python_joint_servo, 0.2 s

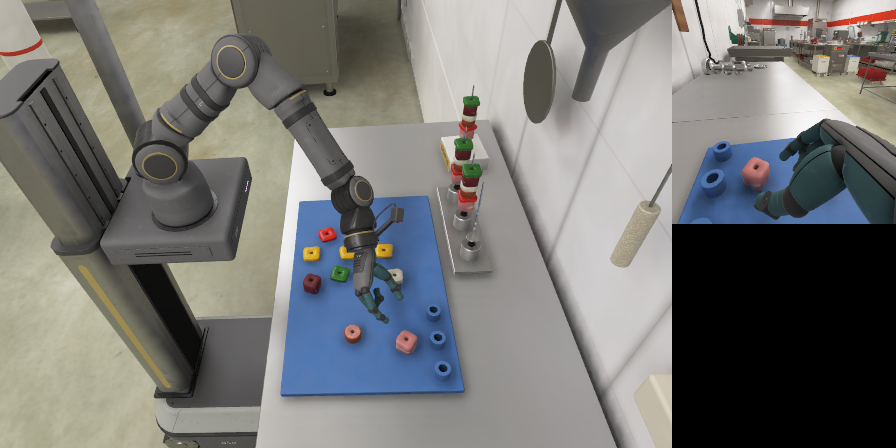R joints -12 44 -35 105 116 -30 2, 506 -278 79, 58 -35 -73, -52 -85 -1, 28, tips 13 11 105, 13 67 105, 5 37 62. Torso joints 578. Base. Camera 463 -767 794, -6 70 -71, 100 1 -7
arm.servo_j([-0.212, 0.764, -0.603, 1.833, 2.028, -0.518, 0.039])
arm.gripper.move(0.028)
arm.move_thumb(0.013, 0.011, 0.105)
arm.move_index(0.013, 0.067, 0.105)
arm.move_middle(0.005, 0.037, 0.062)
torso.move(0.578)
base.move(0.000, 0.000, 0.000)

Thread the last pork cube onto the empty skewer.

arm.servo_j([-0.194, 0.806, -0.646, 1.836, 2.019, -0.461, 0.065])
arm.move_thumb(0.012, 0.011, 0.105)
arm.move_middle(0.005, 0.037, 0.061)
